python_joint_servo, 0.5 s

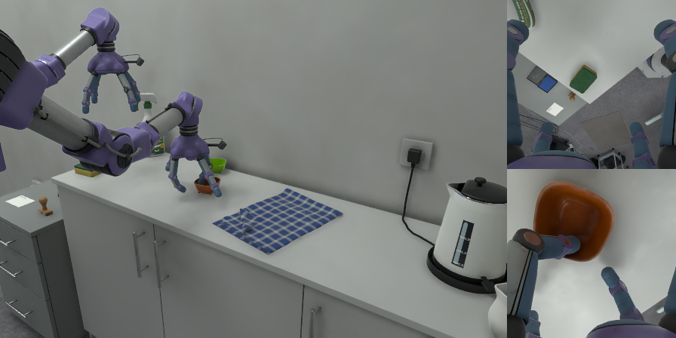R joints 46 -10 51 34 -120 -112, 723 -148 34, 0 0 -100, -93 36 0, 50, tips 0 -35 179, 146 0 157, 0 35 179, -145 0 157. L joints 64 -6 54 72 -164 159, 753 193 274, 0 0 -100, -16 -99 0, 195, tips 0 110 179, 110 0 179, 0 -110 179, -110 0 179. Camera -331 -893 600, 84 41 -37, 44 -90 0
right.servo_j([0.803, -0.168, 0.883, 0.598, -2.091, -1.952])
right.gripper.move(0.050)
right.move_thumb(0.000, -0.035, 0.179)
right.move_index(0.146, 0.000, 0.157)
right.move_middle(0.000, 0.035, 0.179)
right.move_ring(-0.145, 0.000, 0.157)
left.servo_j([1.114, -0.103, 0.946, 1.251, -2.866, 2.779])
left.gripper.move(0.195)
left.move_thumb(0.000, 0.110, 0.179)
left.move_index(0.110, 0.000, 0.179)
left.move_middle(0.000, -0.110, 0.179)
left.move_ring(-0.110, 0.000, 0.179)

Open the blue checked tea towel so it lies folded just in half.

right.servo_j([0.798, -0.257, 0.889, 0.547, -2.107, -1.888])
right.move_middle(0.000, 0.035, 0.178)
right.move_ring(-0.146, 0.000, 0.157)
left.servo_j([1.116, -0.104, 0.941, 1.243, -2.864, 2.777])
